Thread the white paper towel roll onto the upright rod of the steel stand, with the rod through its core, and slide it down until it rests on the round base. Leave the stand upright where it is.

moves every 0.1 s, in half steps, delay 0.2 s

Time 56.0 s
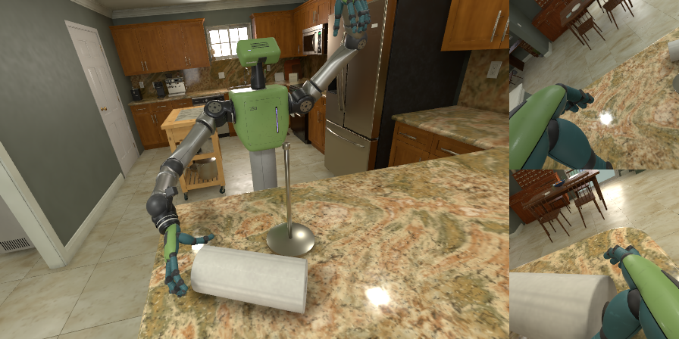C526 R457616367581557484475508403096t515464606i521630607m504630608r487631604l469625583e402598480 L581487484499600500472500596096t515512623i521394624m504394625r487393622l472396602e617494556

R521450495506498536500
R535456491509498535500
R545464489509498535500
R552472487506498536500
R554482486506498536500
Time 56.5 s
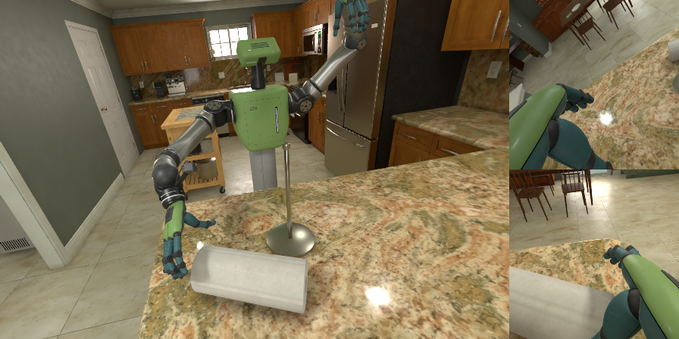C526 R461603366558581489474506404096t515464606i521630607m504630608r487631604l469625583e406585471 L581487484500600500472500596096t515512623i521394624m504394625r487393622l472396602e617494556

R557488484506498536500
R555490484506498536500
R555490484507498534500
R554490486505498532500
R549490488504500531500
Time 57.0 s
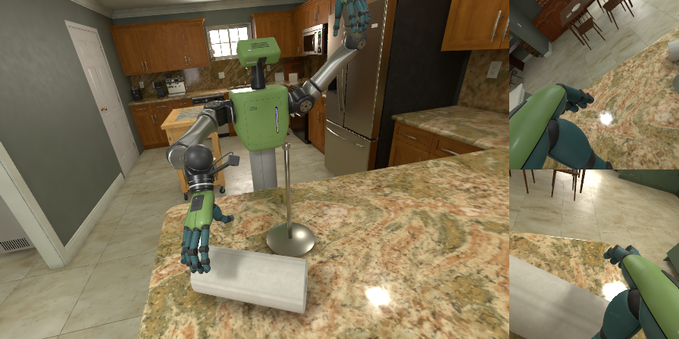C526 R474599362527596495474502403096t515464606i521630607m504630608r487631604l469625583e425574460 L581487484500600500472500596096t515512623i521394624m504394625r487393622l472396602e617494556

R539492491503500527500
R528494493504500518500
R518498496502500511500
hold
R501500498
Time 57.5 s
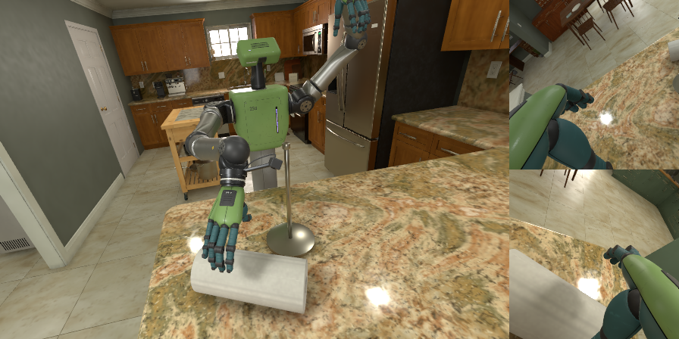C526 R485597359502600500475501403096t515464606i521630607m504630608r487631604l469625583e446564456 L581487484500600500472500596096t515512623i521394624m504394625r487393622l472396602e617494556

hold
hold
R508510501
R515526501500502500500
R520548499
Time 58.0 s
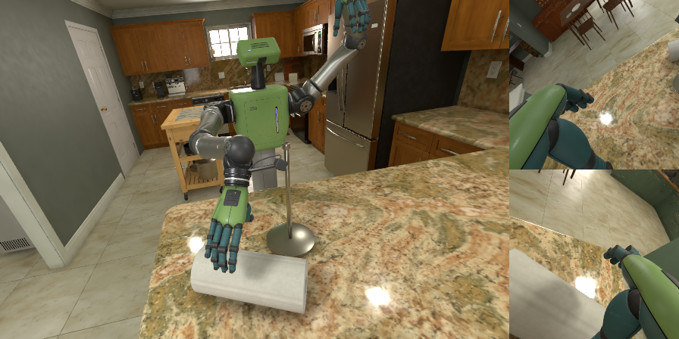C526 R486597359500600500475500403096t515464606i521630607m504630608r487631604l469625583e448563456 L581487484499600500472500596096t515512623i521394624m504394625r487393622l472396602e617494556

R520560499500502500500
R515566499
R506560500500502500500
R502556501
R500550500e501516503
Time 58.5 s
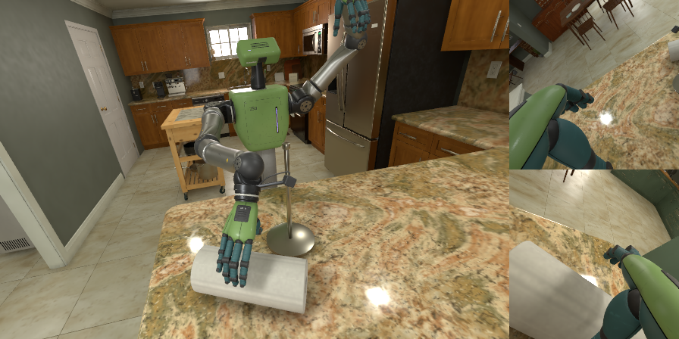C526 R490609359500600500473500404096t515464606i521630607m504630608r487631604l469625583e452569456 L581487484499600500472500596096t515512623i521394624m504394625r487393622l472396602e617494556

R500542500
R498530499
R500518500
hold
hold
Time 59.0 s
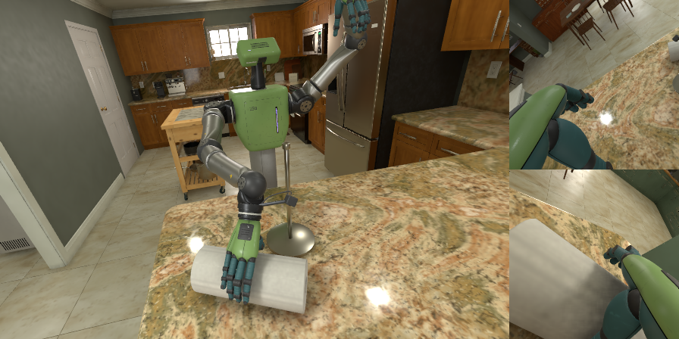C526 R490622359500600500473500404096t515464606i521630607m504630608r487631604l469625583e453574457 L581487484499600500472500596096t515512623i521394624m504394625r487393622l472396602e617494556

Rt500503503i500496503m500497503r500498503l501497503
Rt500504505i500494505m500495505r500495505l502496505
Rt500504505i500494505
Rt500503503i500495504m500495504r500494504l501498503
Rt500503502i500495504m500495504r500495504l501496504
Rt500503502i500495504m500495504r500495504l501495505
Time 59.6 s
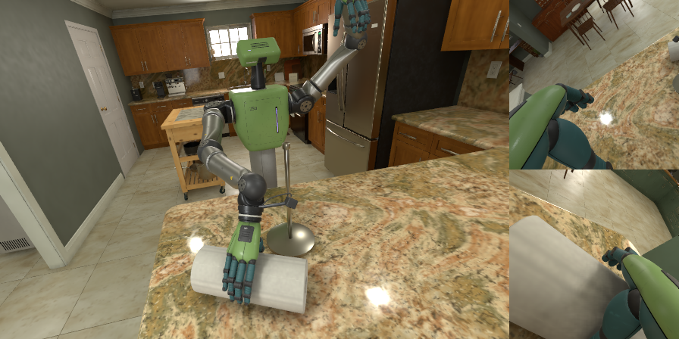C526 R490623359500600500473500404096t515467610i521625611m504626612r487627608l470622587e453574457 L581487484499600500472500596096t515512623i521394624m504394625r487393622l472396602e617494556

Rt500503502i500495504m500495504r500496504
Rt500503502i500494504m500495504r500495504l501497503
Rt500503502i500494504m500495504r500495504l500496503
Rt500503502i500494504m500494504r500494504l500496504
Rt500504502i500495503m500494503r500494504l500496503
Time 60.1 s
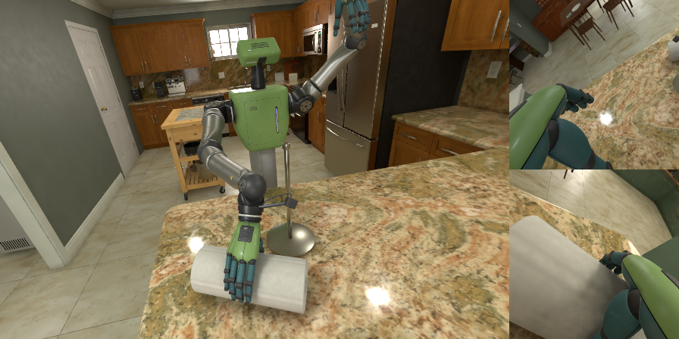C526 R490623359500600500473500404096t515472613i521618617m504619618r488620614l472617593e453574457 L581487484499600500472500596096t515512623i521394624m504394625r487393622l472396602e617494556

Rt500504502i500494503m500494503r500493504l500496504
Rt500504503i500494504m500494503r500493503l500495503
Rt500504503i500499501m500495503r500493502l500495504
R502502501t500504503m500495502r500494501l500495503
Rt500499499m500495501r500501500l500495503
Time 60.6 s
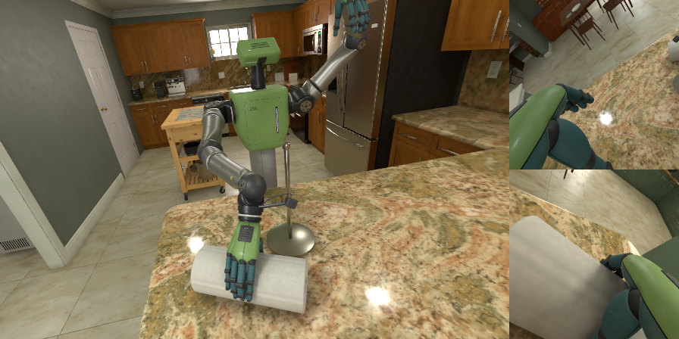C526 R490622359500600500473500404096t515478617i521610622m504610623r488610620l472610598e453574457 L581487484499600500472500596096t515512623i521394624m504394625r487393622l472396602e617494556

Rt500506501i500493502m500498500r500497501l500495503
Rt501519505i500486505m500495501r500495502
Rt501532507i500480505m500491501r500496501
Rt501533506i500479505m500489501r500493502
Rt501534505i499476506m500487502l500498501
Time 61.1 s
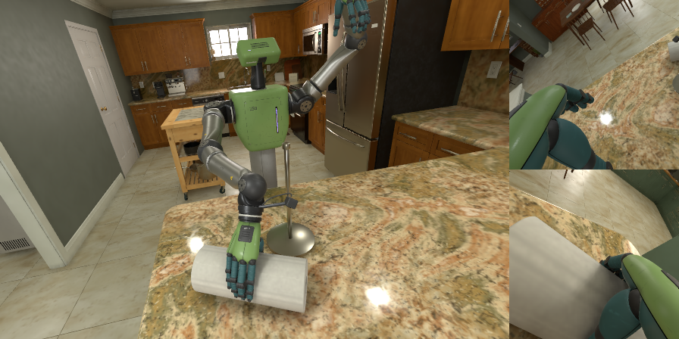C526 R491623359500600500473500404096t515481619i521609623m504607625r487607621l472603603e453574457 L581487484499600500472500596096t515512623i521394624m504394625r487393622l472396602e617494556

Rm500487501r500493502
hold
hold
hold
hold
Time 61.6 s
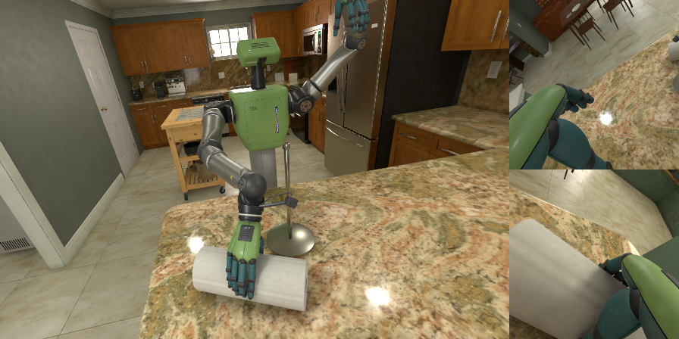C526 R491622359500600500473500404096t515488622i521603625m504601626r487602623l472600604e453574457 L581487484499600500472500596096t515512623i521394624m504394625r487393622l472396602e617494556

hold
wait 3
R498494499
R498484499
R499464497
R501448498t499525502m500492501r500497500
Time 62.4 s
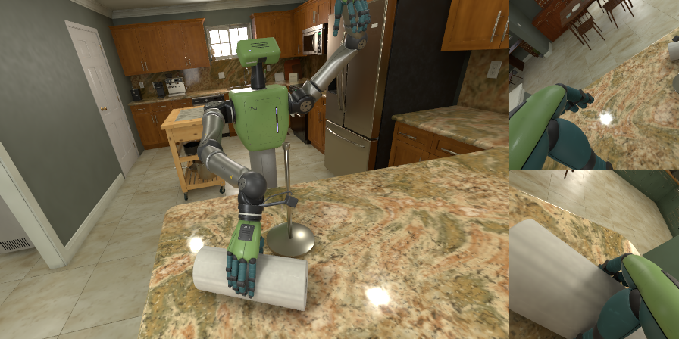C526 R491621359500600501473501404095t515491623i520602625m504600626r487601623l472600604e453574457 L581487484499600500472500596096t515512623i521394624m504394625r487393622l472396602e617494556

R499432497
R497424497499500497500
R496440499497498486500
R494460498495498473500
R491472497493500466500t498525501i500482503r500496500
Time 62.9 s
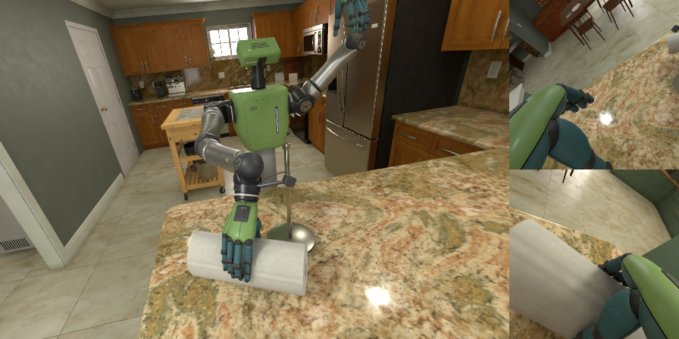C526 R491606359502600499473500404095t515491623i520602625m504600626r487600623l472600604e452568456 L581487484499600500472500596096t515512623i521394624m504394625r487393622l472396602e617494556

R492472499491500465500
R492472499491498465500e442518509
R492474497491498465500t498523501m501491500r501494501e448516509
R491474497491498465500
R492474497491498465500
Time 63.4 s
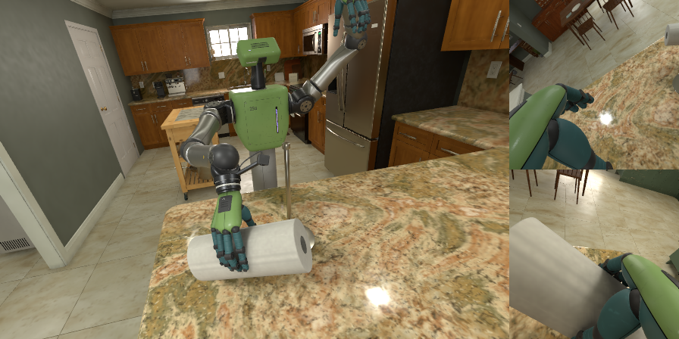C526 R489598358533594493474502403093t515493624i520602625m504601626r487601622l472600604e438571457 L581487484499600500472500596096t515512623i521394624m504394625r487393622l472396602e617494556

R492474497491498465500
R492476497491498465500
R493474495490500464500
R493476495490500464500
R492476497492498463500t498521501m500490501
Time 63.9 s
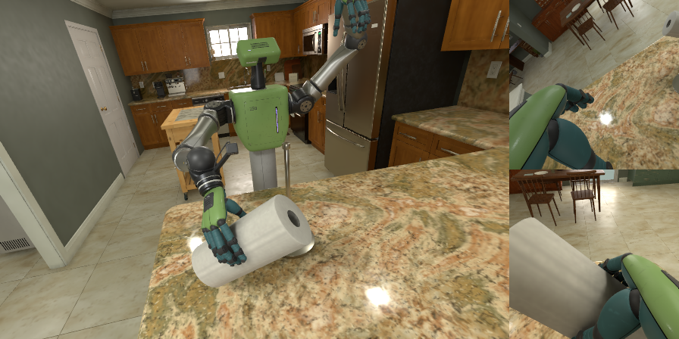C526 R489590357562577487476502403093t515493624i521601625m505601626r488601622l472600604e428577460 L581487484499600500472500596096t515512623i521394624m504394625r487393622l472396602e617494556

R492476497491498465500
R493476495491498465500
R495478496491498465500
R495478496491500465500
R495478496491500465500
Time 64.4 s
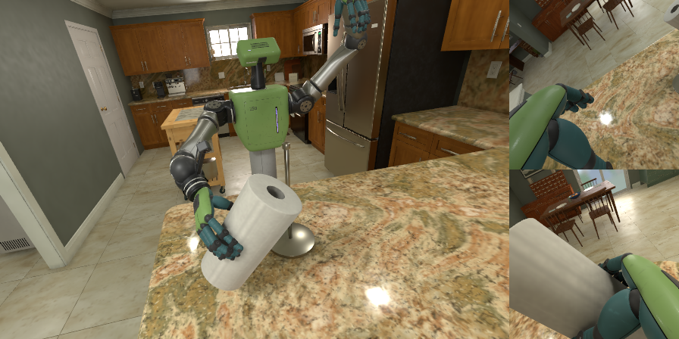C526 R488583355584551482478502402093t514493624i521601625m504601626r488601622l472600604e423585463 L581487484499600500472500596096t515512623i521394624m504394625r487393622l472396602e617494556

R495478496491498465500
R495480496491498467500
R497480497492500469500
R497482497493500472500t499520501i500484503r500493501
R497484497494498475500
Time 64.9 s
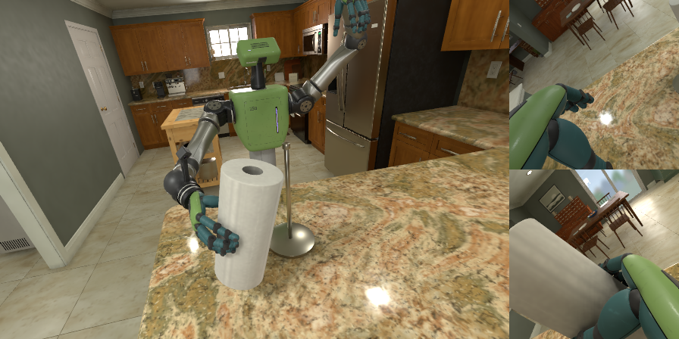C526 R487576354596520480480500402093t514493624i521601625m504601626r488601622l472600604e425592466 L581487484499600500472500596096t515512623i521394624m504394625r487393622l472396602e617494556

R499488497496498482500
R501492498498500487500
R501494498499500491500
R500498500498500495500
R500498500
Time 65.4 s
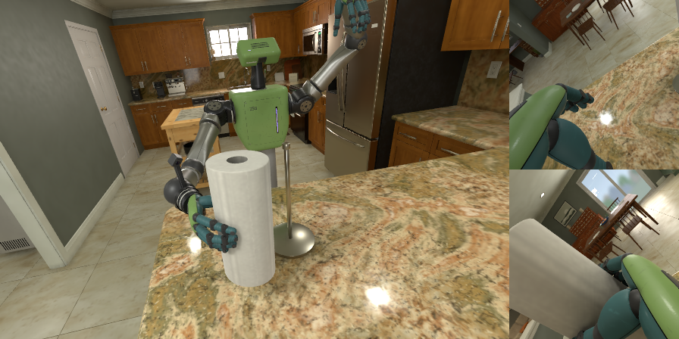C526 R486572353598502480480501402093t514493624i521601625m504601626r487600622l472600604e429596467 L581487484499600500472500596096t515512623i521394624m504394625r487393622l472396602e617494556

hold
hold
R501488503
R504474508500498500500
R508456513m500489501r500492501e482482496
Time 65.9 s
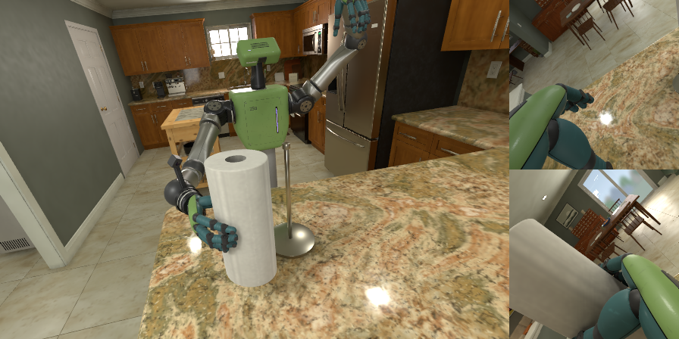C526 R486571353598500480480500402093t514493624i521601625m504601626r487601622l472600604e430596467 L581487484499600500472500596096t515512623i521394624m504394625r487393622l472396602e617494556

R511442517500496500500
R511422521500494500500
R514410526500494500500
R517402530500492500500
R515400529500492500500
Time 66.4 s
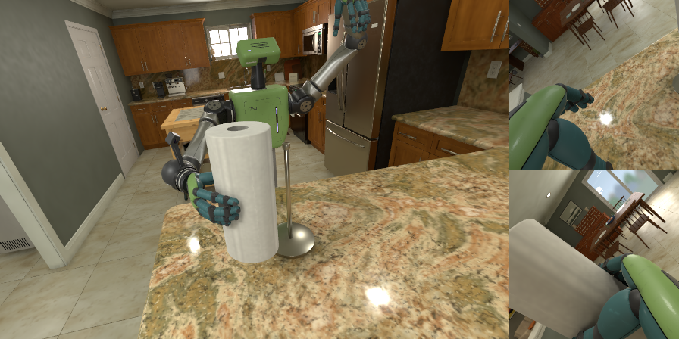C526 R489555358599500484484500401093t514493624i521601625m504600626r487600622l472600604e426591465 L581487484499600500472500596096t515512623i521394624m504394625r487393622l472396602e617494556

R515400529500494500500
R517398530500494500500
R519400530500492500500e499444485
R521400535501492498500
R525412548500492500500
